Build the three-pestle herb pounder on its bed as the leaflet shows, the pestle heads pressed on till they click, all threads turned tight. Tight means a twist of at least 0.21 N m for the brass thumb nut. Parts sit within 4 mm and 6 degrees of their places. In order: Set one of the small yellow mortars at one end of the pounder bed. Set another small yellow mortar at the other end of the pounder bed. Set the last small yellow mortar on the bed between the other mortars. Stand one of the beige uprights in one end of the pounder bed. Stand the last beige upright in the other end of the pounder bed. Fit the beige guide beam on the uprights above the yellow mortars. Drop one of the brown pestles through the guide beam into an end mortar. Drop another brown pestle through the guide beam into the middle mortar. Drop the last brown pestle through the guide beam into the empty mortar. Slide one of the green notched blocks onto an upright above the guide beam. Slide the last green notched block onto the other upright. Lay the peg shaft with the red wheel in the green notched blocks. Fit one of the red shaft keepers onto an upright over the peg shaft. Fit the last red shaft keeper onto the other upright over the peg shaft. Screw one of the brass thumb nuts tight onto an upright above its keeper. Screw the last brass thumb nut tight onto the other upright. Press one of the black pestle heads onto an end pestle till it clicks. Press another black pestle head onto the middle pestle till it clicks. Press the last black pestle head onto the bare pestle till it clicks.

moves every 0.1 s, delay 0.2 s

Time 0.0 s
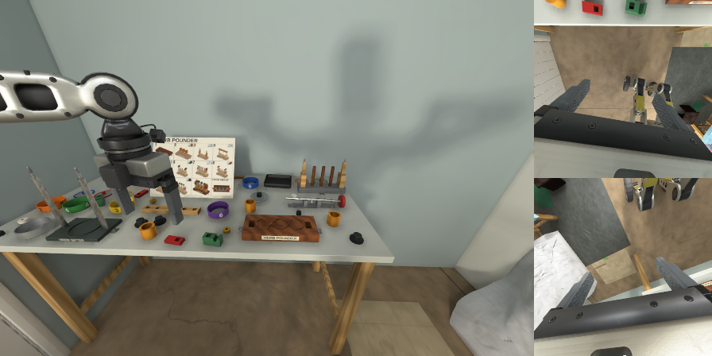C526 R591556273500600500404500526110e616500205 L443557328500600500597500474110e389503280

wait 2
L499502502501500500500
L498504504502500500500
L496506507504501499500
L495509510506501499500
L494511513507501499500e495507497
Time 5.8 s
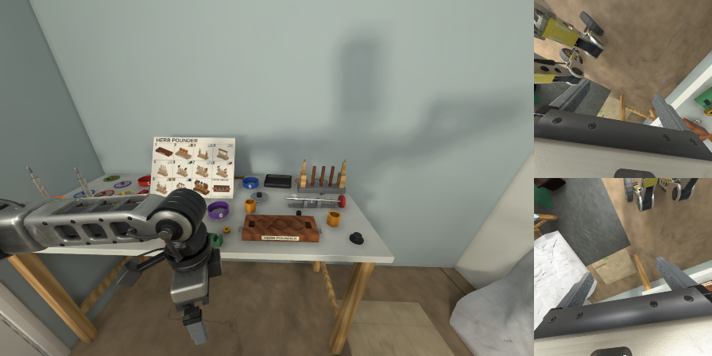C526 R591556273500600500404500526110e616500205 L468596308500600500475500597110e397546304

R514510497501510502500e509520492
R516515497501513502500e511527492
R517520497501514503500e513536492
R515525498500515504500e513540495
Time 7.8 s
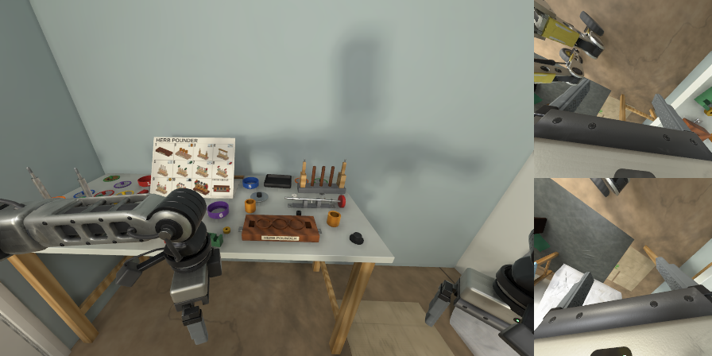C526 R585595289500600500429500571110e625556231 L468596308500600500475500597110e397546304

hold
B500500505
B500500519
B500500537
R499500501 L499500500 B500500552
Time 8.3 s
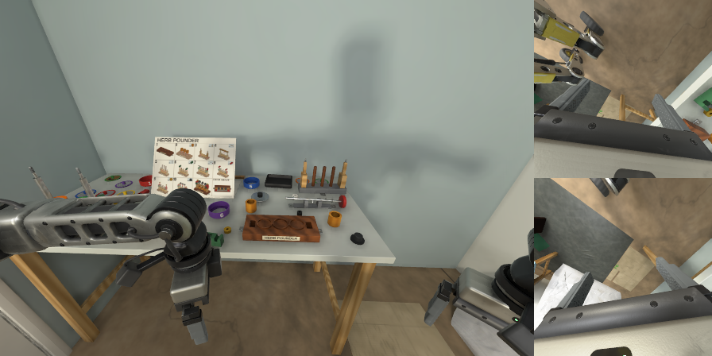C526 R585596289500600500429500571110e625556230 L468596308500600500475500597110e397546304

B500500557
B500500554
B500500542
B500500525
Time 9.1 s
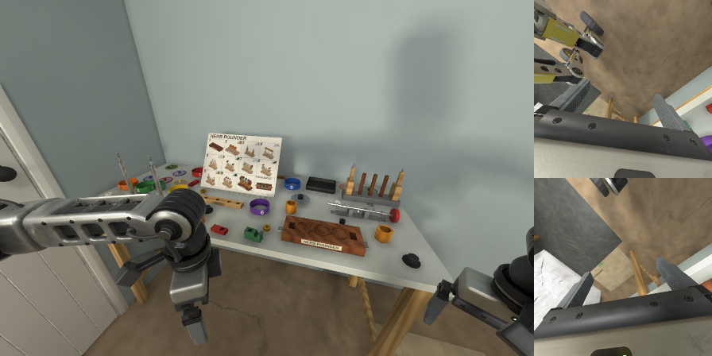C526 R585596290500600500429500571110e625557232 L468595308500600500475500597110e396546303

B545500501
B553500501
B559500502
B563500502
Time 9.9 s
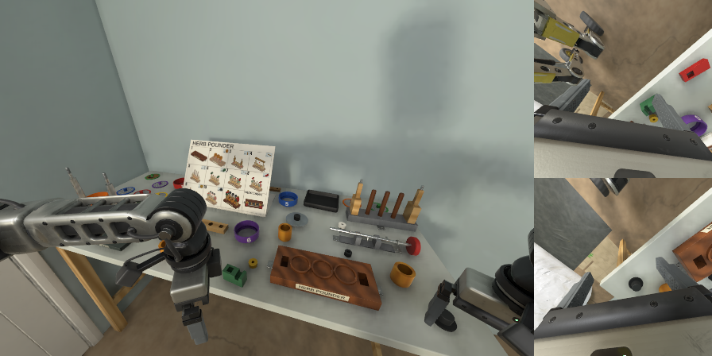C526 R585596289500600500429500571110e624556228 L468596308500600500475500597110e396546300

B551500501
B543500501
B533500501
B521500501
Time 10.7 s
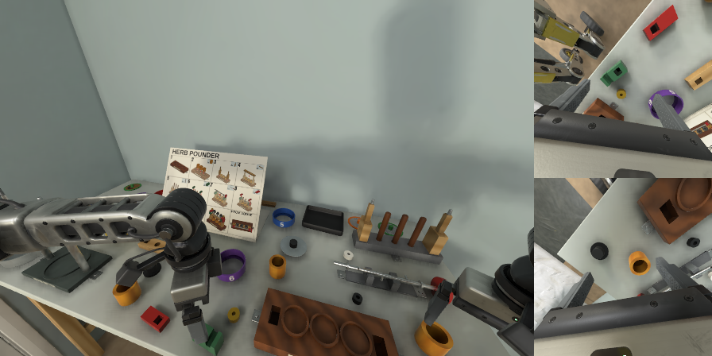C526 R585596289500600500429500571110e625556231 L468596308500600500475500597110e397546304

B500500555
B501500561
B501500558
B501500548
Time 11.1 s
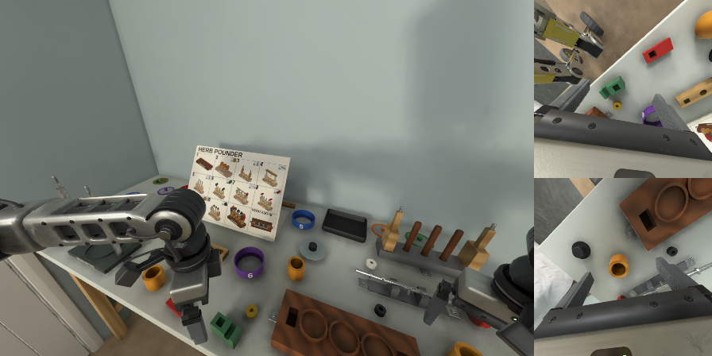C526 R585596290500600500429500571110e626557228 L468596308500600500475500597110e398546306

B500500533
B500500515
R501500499 L501500500
hold
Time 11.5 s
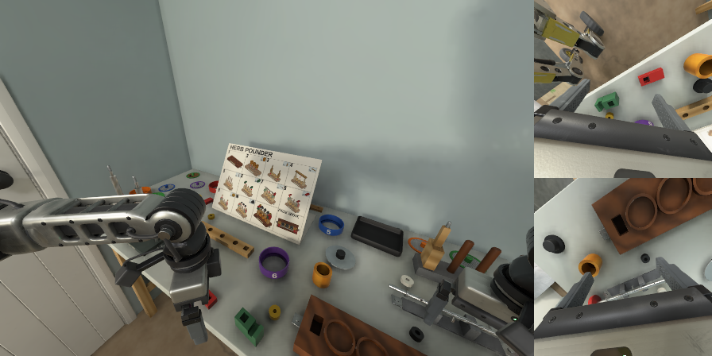C526 R585596289500600500429500571110e625557231 L468596308500600500475500597110e397546304

hold
hold
R500500493 L493500509500500500460
R501500486 L486501519500500500460
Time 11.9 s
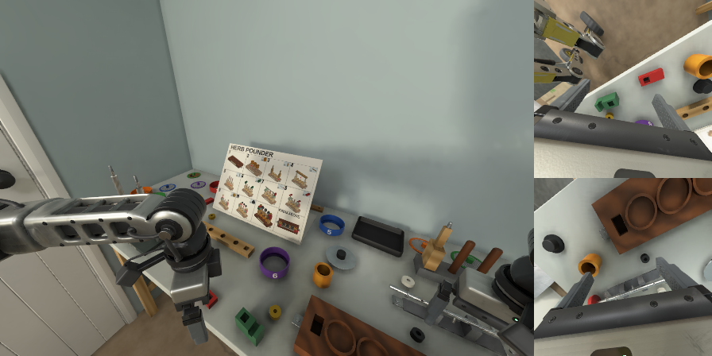C526 R585596289500600500429500571110e625556231 L468596308500600500475500597110e397546304

R501501483 L479501528500500500460
R501502485 L473502535500500500486
R500503489 L469504541
R500503494 L468506542
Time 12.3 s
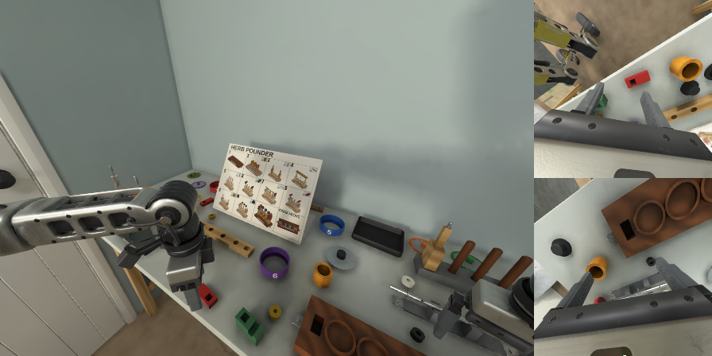C526 R586596284500600500429500571110e626554227 L462596317500600500475500597060e393545300

R500502498 L470508541
L472509538
L477511531
L483513523
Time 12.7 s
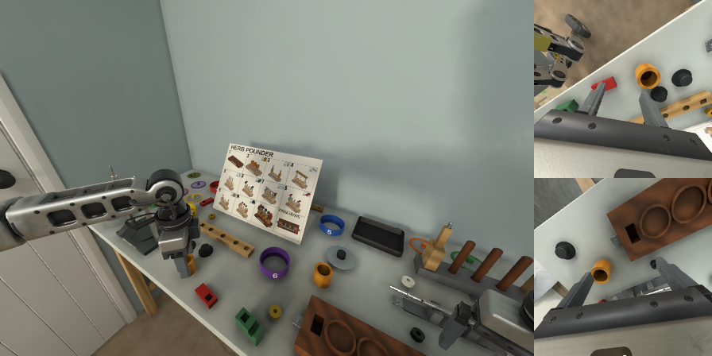C526 R585597281500600500429500571110e627553223 L448599335500600500474500597060e389545295

L490512513
L495510506
hold
L500502500500500500500
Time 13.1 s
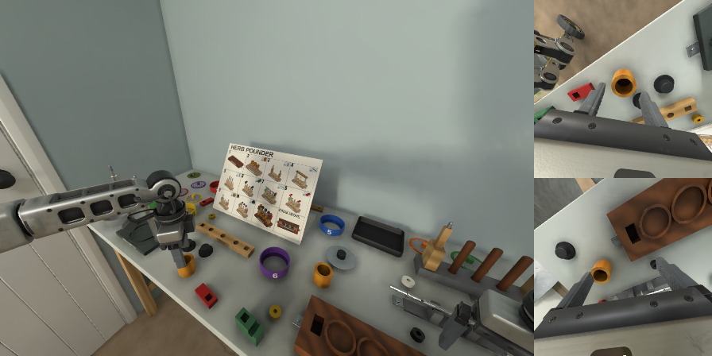C526 R585597281500600500429500571110e627553223 L442604343500600500475500597060e389546295

L501500500
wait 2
L500508499
L500516499
L500520499
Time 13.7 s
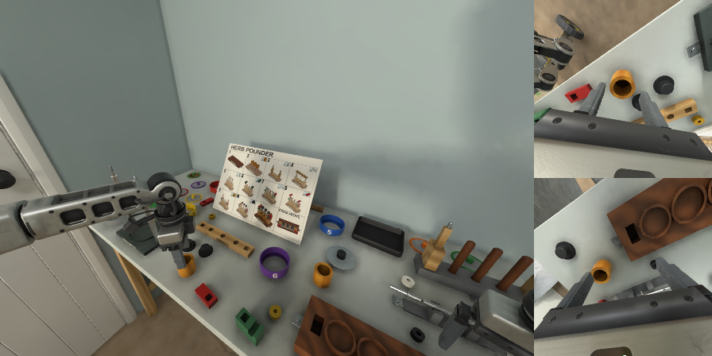C526 R585597281500600500429500571110e627553223 L442605344500600500475500597060e389546295

L500519500
L500516500
L500510500
L500506500
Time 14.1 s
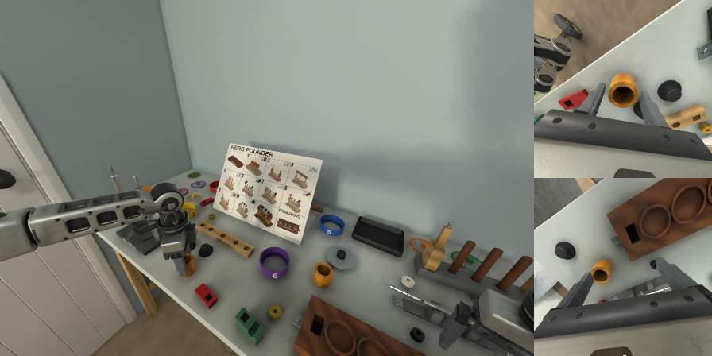C526 R585597281500600500429500571110e627553223 L442612343500600500475500597060e389548295

L500504500500500500460
L500502500500501500460
L500501500500501500460
L501501500500500500490
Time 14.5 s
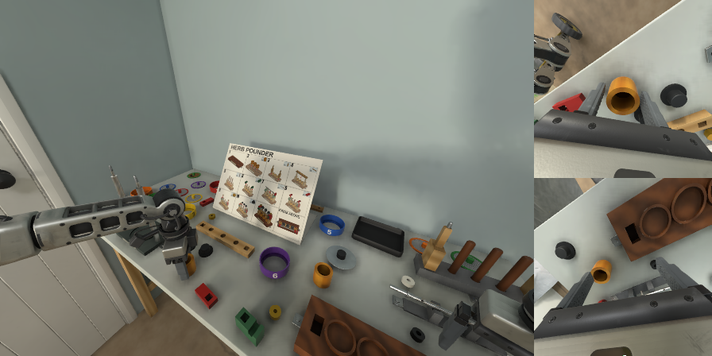C526 R585597281500600500429500571110e627553223 L442616343500600500475500597060e389549295

L501501500500500500490
L500501500500500500490
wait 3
L500491500
L501481500
L503476499
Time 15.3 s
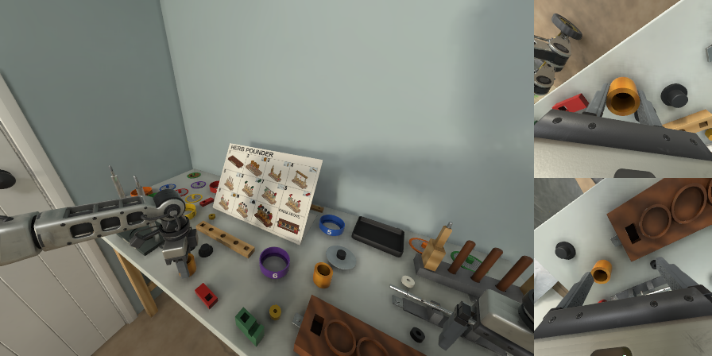C526 R585597282500600500429500571110e627553223 L442616343500600500475500597046e389549296

L507478496e500491502
L519481491
L531484486
L540487482
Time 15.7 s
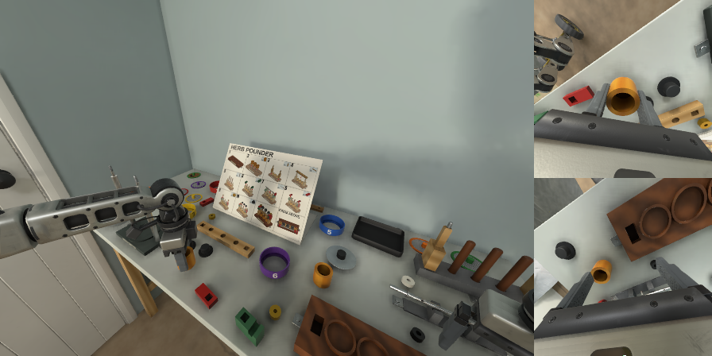C526 R586597281500600500429500571110e627553223 L443607343500600500475500597046e389546296

L544489480
L547492479
L548493479
L547494478
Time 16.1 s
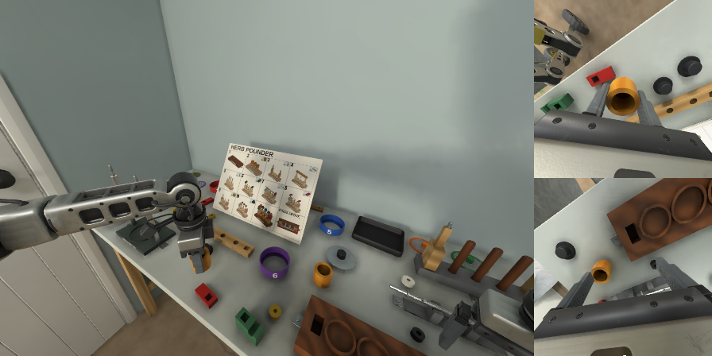C526 R585597281500600500429500571110e627553223 L459601335500600500475500597046e395547302

L547495478
L548497478
L548497479e544500521
L547498479
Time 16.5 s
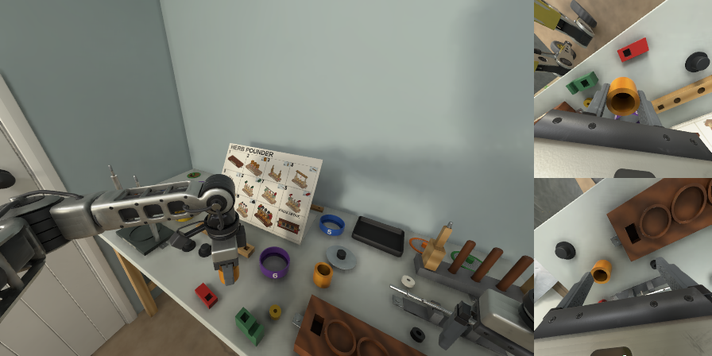C526 R585597281500600500429500571110e627553223 L480598326500600500475500597046e409549313

L547499478
L548500478
L548500479
L548501479
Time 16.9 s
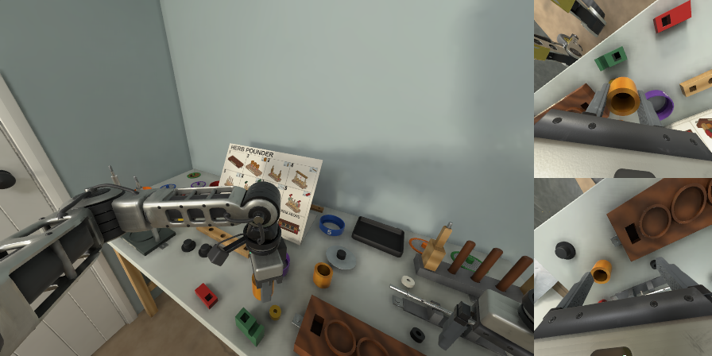C526 R585597282500600500429500571110e627553223 L500598316500600500475500597046e429550320

L547502479
L544504480
L540505482
L532508485
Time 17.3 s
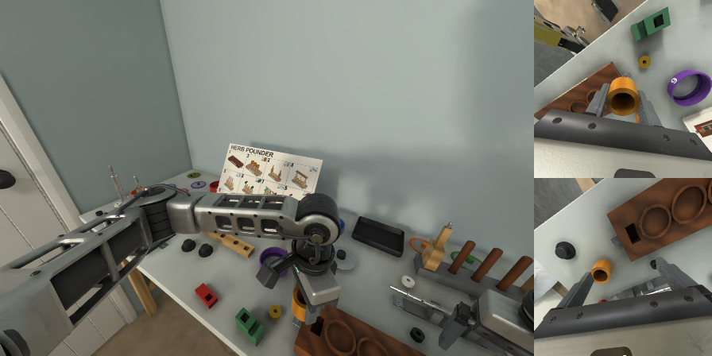C526 R585597281500600500429500571110e627553223 L521598307500600500475500597046e451551322

L524509489
L514510494
L505508498
L500505500
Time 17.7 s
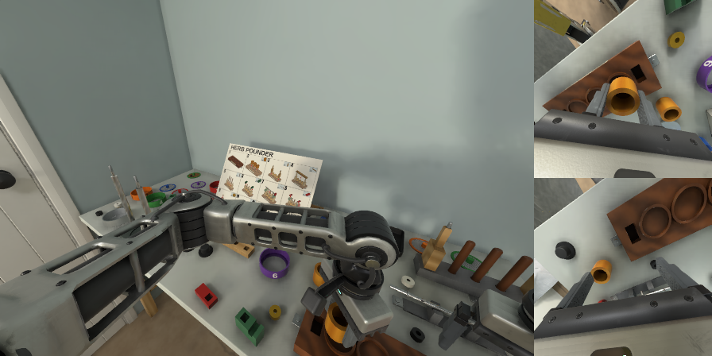C526 R585597282500600500429500571110e627553223 L535602301500600500475500597046e466553320

hold
hold
hold
hold
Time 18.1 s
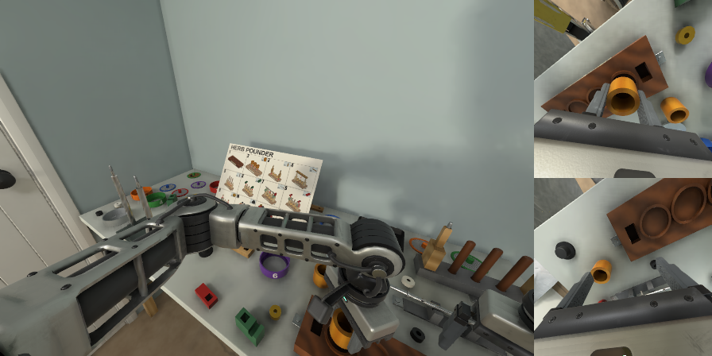C526 R585597281500600500429500571110e627553223 L537604300500600500475500597046e467554319

L499504501
L498508501
L499509501
L500508500
L500507500
L500506500
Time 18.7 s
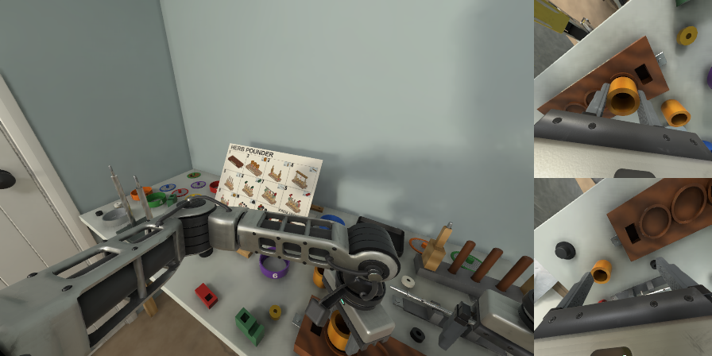C526 R585597281500600500429500571110e627553223 L536607300500600500475500597046e467555319

L500504500
hold
hold
R506502498500504500460 L500503500500500500510
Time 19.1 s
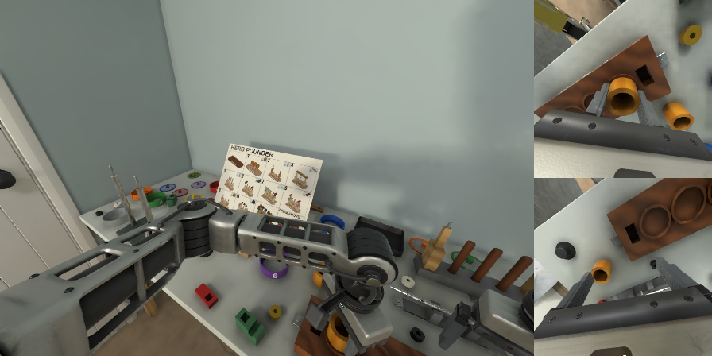C526 R586597282500600500429500571110e627553223 L536609300500600500475500597046e467556319

R511503496500508500460 L500501500500500500509
R515503495500511500460 L500492500
R517504494500514500488 L500480500
R518505493500517500500 L499473500
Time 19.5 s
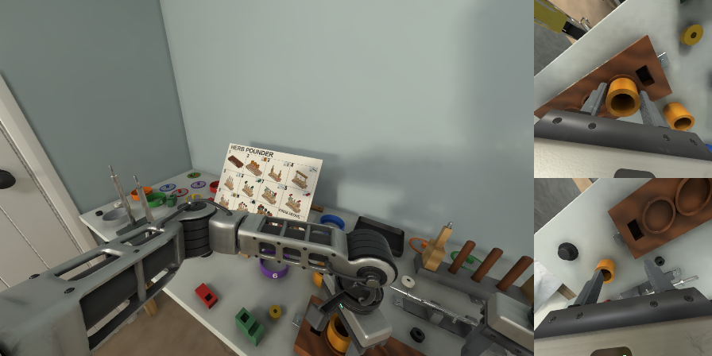C526 R588598280500600500435500576062e627551221 L536609300500600500475500597055e467556319

R517506494500518500500 L497471501
R516506494500517500500 L488474504
R515507494500516500500 L477478506
R513507495500513500500 L465483509e467487508
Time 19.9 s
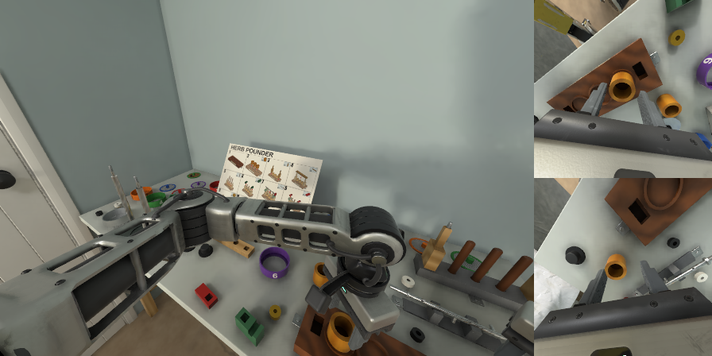C526 R596600278500600500456500590060e628546213 L535597301500600500475500597055e466551320

R510508496500510500500 L458488511e456483508
R506507498500507500500 L453494512
R503505499500504499500 L453499512
R501503500 L456503512
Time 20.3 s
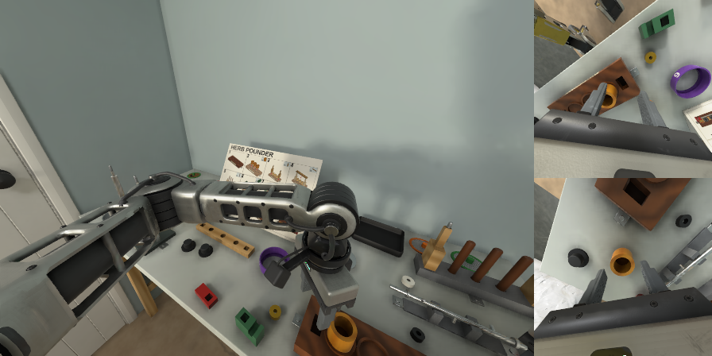C526 R601603276500600500473500596060e628542209 L520591305501600500475500597055e453545323

L460507510
L468510508
L477512506
L488511503
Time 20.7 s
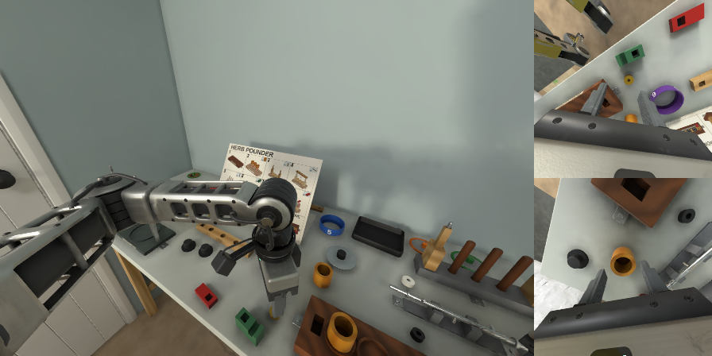C526 R602604276500600500475500597060e628542208 L501592309501600500475500597055e432546322

L495509501
L498505501
hold
hold
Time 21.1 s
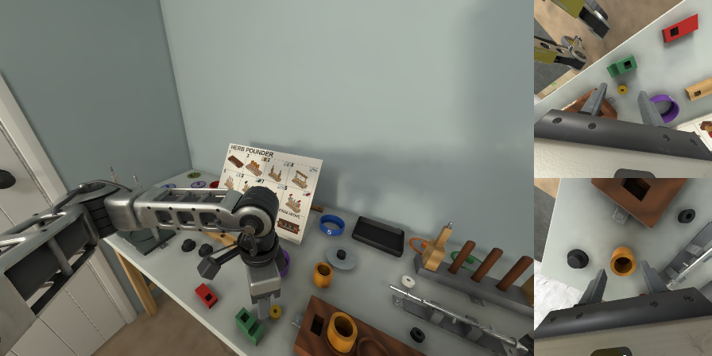C526 R602604276500600500475500597060e628542208 L496597311500600500475500597055e425548320

hold
R500508500500501501500
R500516500
R500521499
R500520500
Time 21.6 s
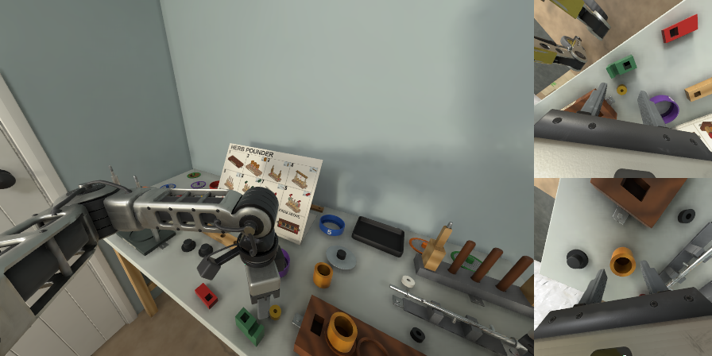C526 R602606276500600500475500597060e628543209 L496597311500600500475500597055e425548320

R500516500
R500510500
R500506500
R500504500500500500460
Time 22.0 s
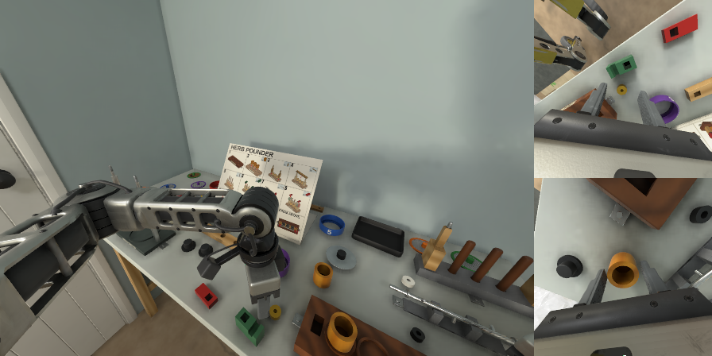C526 R602614276500600500476500597060e627545209 L496597311500600500475500597055e425548320

R500502500500500500460
R500501500500500500460
R500502500500500500490
R500502500500500500490
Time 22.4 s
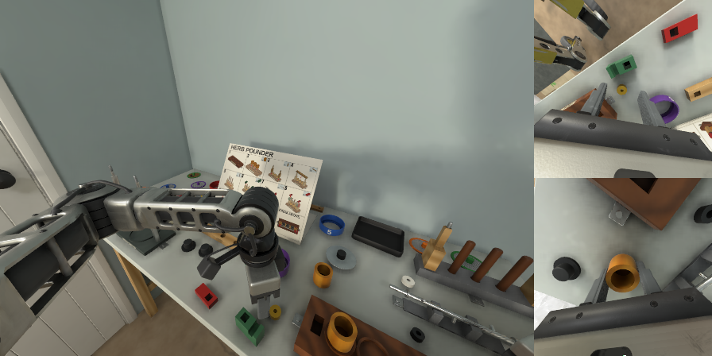C526 R602616276499600500476500597047e628545210 L496597311500600500475500597055e425548320

R500502500500500500490
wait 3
R499493500
R497483500
R488475503
R477474506
R467477508
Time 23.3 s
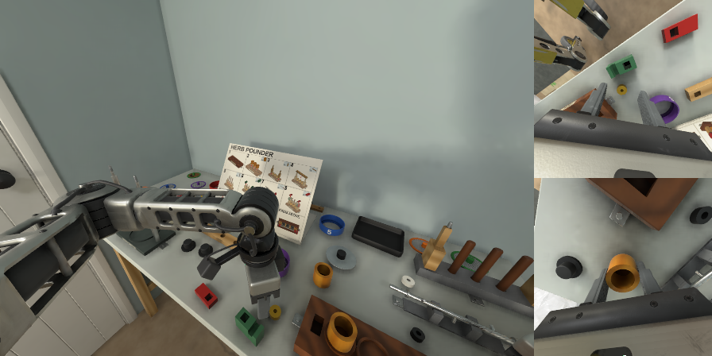C526 R601612276499600500476500597047e627544209 L496597311500600500475500597055e425548320

R459480510
R455484511
R454489512
R456495511e488522547
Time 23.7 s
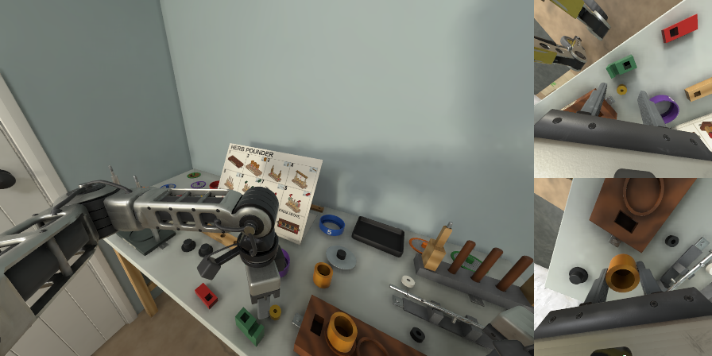C526 R588602279500600500476500597047e627552218 L496597311500600500475500597055e425548320

R460499510e488511543
R468505507e490503532
R477509505e493501521
R488510503e496501510
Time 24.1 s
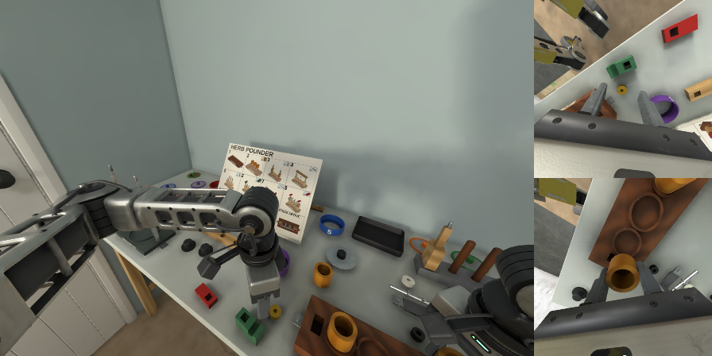C526 R569599284500600500476500597047e623561238 L496597311500600500475500597055e425548320

R496509501
R500505500
hold
R500500500
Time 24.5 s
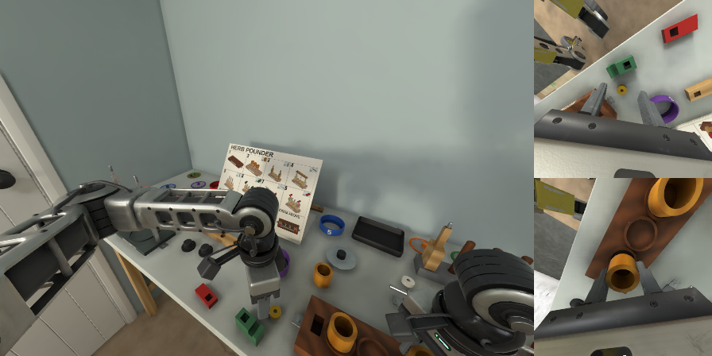C526 R563603285500600500476500597047e621562244 L496597311500600500475500597055e425548320

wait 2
R500504500
R501508500
R501509500
R500508500
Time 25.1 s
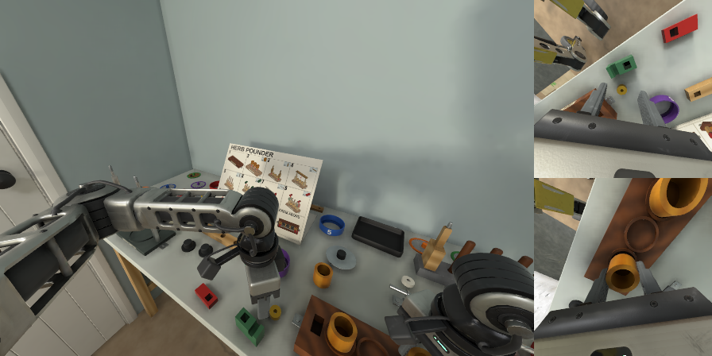C526 R563605285499600500476500597047e621562243 L496597311500600500475500597055e425548320

R500507500
R500506500
R500504500
hold
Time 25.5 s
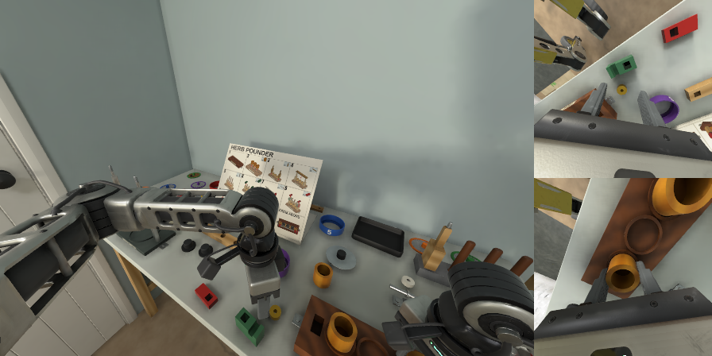C526 R563608285499600500476500597047e620563242 L496597311500600500475500597055e425548320

hold
R500503500500500499510 L495492500
R500501500500500500508 L488483501
R500491500500500500500 L477477502
R500480500 L467476502
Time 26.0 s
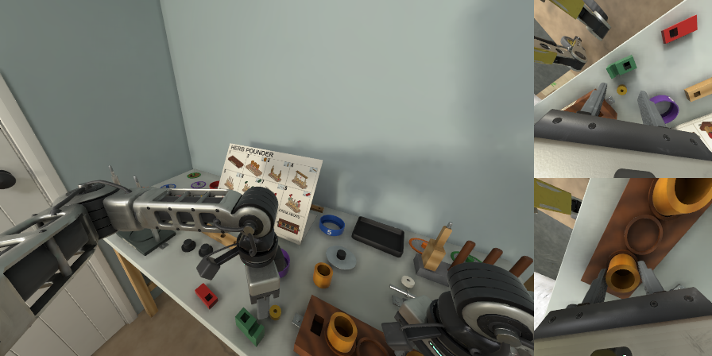C526 R563609285500600500476500597057e620564242 L495596311500600500475500597055e424547320

R499474501 L460478502
R498473504500500500505e500486512 L460483502
R493477513e498480521 L465490502
R488483524e492480530 L472496501
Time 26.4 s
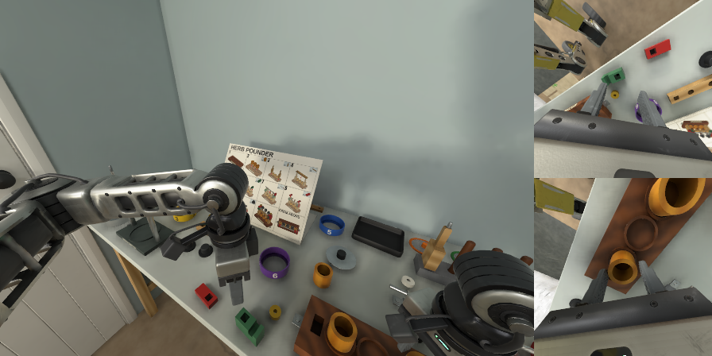C526 R563602285500600500476500597055e621561244 L482586312500600500475500597055e411542314

R483490535e485484537 L482502501
R479496543e478487541 L492505501
R477500546e475489540 L497504501
R477503547e473494536
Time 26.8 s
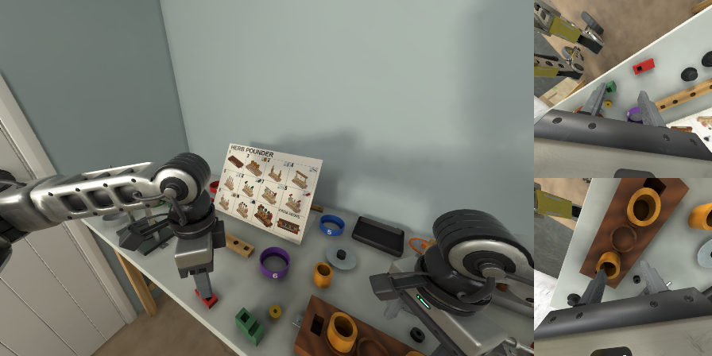C526 R558594295500600500476500597060e617554256 L470583312500600500475500597055e399541307

R478506546 L500500500
R478509546
R479512544
R480513540
